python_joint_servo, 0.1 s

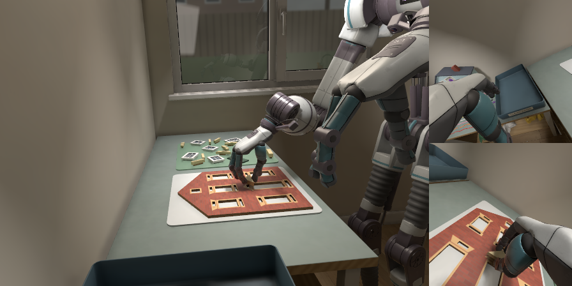R joints 23 16 -37 106 -6 -84 49, 612 -47 50, 2 0 -100, 98 -18 2, 16, tips 22 40 153, 31 76 154, 6 77 154. L joints 32 58 -15 102 52 -73 19, 673 483 282, 0 0 -100, -100 0 0, 119, tips 21 13 152, 30 -130 154, 6 -130 154. Torso joints 568. Base. Camera 977 780 418, -28 -92 -26, -95 30 -5
right.servo_j([0.400, 0.277, -0.645, 1.855, -0.105, -1.460, 0.858])
right.gripper.move(0.016)
right.move_thumb(0.022, 0.040, 0.153)
right.move_index(0.031, 0.076, 0.154)
right.move_middle(0.006, 0.077, 0.154)
left.servo_j([0.561, 1.017, -0.257, 1.787, 0.906, -1.278, 0.334])
left.gripper.move(0.119)
left.move_thumb(0.021, 0.013, 0.152)
left.move_index(0.030, -0.130, 0.154)
left.move_middle(0.006, -0.130, 0.154)
torso.move(0.568)
base.move(0.000, 0.000, 0.000)

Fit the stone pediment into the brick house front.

right.servo_j([0.393, 0.282, -0.650, 1.853, -0.112, -1.442, 0.858])
right.gripper.move(0.001)
right.move_thumb(0.022, 0.053, 0.149)
right.move_index(0.030, 0.068, 0.152)
right.move_middle(0.006, 0.073, 0.152)
